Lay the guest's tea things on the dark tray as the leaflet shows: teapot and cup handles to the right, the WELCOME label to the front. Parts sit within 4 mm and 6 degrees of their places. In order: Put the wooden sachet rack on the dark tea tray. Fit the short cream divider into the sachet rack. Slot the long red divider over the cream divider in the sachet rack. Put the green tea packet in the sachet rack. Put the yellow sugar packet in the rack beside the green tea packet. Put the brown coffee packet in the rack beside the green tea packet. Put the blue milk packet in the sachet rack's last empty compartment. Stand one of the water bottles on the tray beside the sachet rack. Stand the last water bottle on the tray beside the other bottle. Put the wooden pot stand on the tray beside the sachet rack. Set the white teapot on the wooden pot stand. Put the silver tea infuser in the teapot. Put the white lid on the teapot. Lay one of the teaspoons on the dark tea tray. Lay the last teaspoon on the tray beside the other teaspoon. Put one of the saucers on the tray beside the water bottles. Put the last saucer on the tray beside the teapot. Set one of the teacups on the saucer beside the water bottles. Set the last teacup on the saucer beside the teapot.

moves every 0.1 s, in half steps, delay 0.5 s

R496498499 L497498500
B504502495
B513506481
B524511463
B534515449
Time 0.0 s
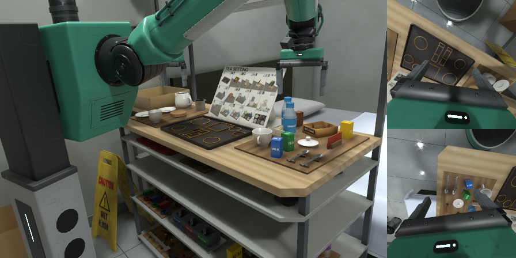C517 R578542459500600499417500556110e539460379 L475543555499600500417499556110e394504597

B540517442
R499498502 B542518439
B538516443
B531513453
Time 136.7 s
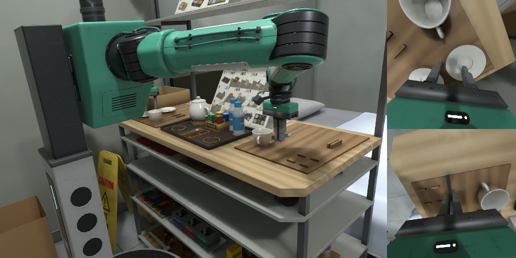C517 R566584480500600500440500580008e553500393 L430591654499600499401499516052e343512630

R420496573e528488607
R423500576500502500500e524496614
R426506576e516500623
R427510577e510502620
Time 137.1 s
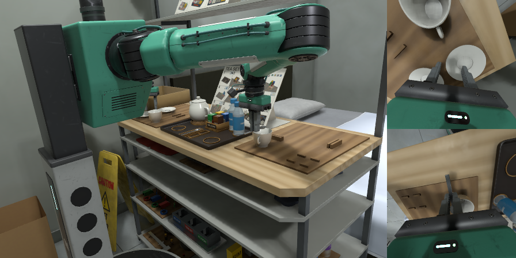C517 R548580495500600500441500580008e559498406 L430591654499600499401499516052e344512630

R431514578e502514617
R433518580e495516616
R434524578e485520618
R437526578e478522614
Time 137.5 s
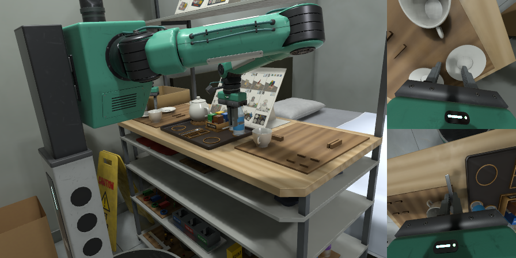C517 R530579511500600499441500581008e566496430 L430591654499600499401499516052e343512630

R440532578
R443534575
R452536562
R463534548
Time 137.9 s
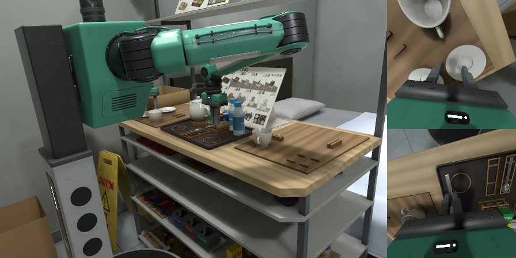C517 R515583529500600499441501581008e566498457 L430591654499600499401499516052e343512630

R478532526
R489528509e489516520
R497516500
hold
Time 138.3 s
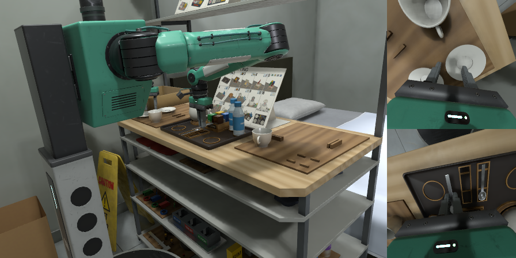C517 R502590546500600499441501581008e560504481 L430591654499600499401499516052e343512630

R500498497
hold
hold
hold
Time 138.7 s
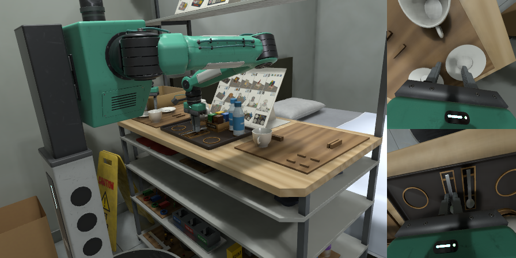C517 R496597554500600499441501581008e556510490 L430591654499600499401499516052e343512630

R501498496
hold
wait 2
R500500497500502503500 L498520496
R500502494499502504500 L498540496501500499500
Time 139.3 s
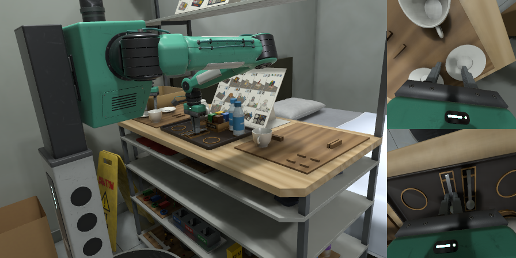C517 R496598554500600499441500581008e556510490 L430591654499600499401499516052e343512630

R501506496 L498540496
R500510497 L500528497
L499512499
hold
hold
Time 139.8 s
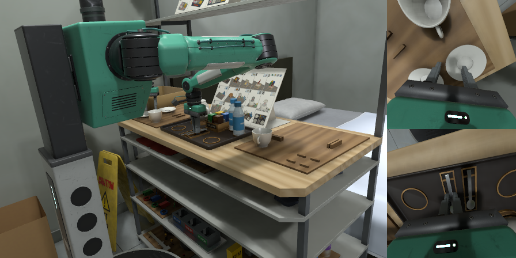C517 R496598553499600499442500581008e556510490 L430593654499600499401499516052e344513630

R500500497501500501510 L500498497500500500460
R500500497501500501508 L500498497500500500460
R500500497500500500500 L500498497500500500460
L500498497500500500490
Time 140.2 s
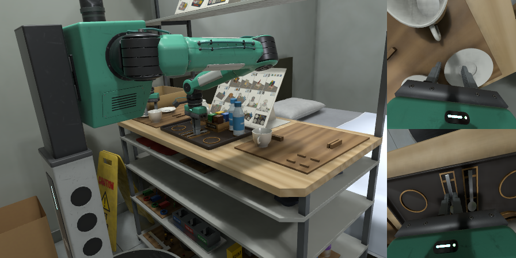C517 R496600553498600499442500581008e556511490 L429600654499600500401500516052e345514631

R500496497 L500494497500500500490
R500488497 L500480497500500500490
R503476494 L501462496
R518466481500498500500 L509444484500498500500
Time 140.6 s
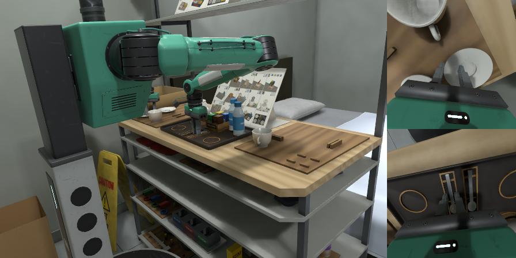C517 R496600553497600499442499581016e556512489 L429600654500600500401500516035e345514631

R539462465500494500500 L519436471501494501500
R557464449500490500500e531464433 L533440454501488501500
R570466437501488499500 L544448442500486500500
R576468434501488499500 L549458436500484500500
